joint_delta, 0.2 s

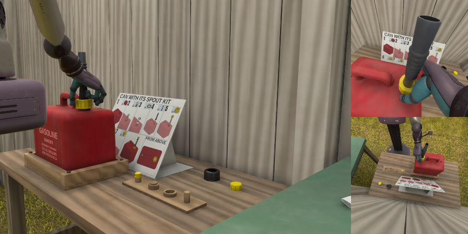R joints -40 41 -5 104 68 -15 -6, 547 324 266, 14 43 -89, 94 -33 -2, 68, tips 15 5 124, 24 89 126, 6 88 125, -10 40 66, -21 39 59. Torso joints 715. Base. Camera -177 -590 390, 80 58 -16, 59 -81 0

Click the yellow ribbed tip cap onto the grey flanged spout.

R514489510516473496518501t500500500i500500500m500500500r500500500l500500500 B500500500
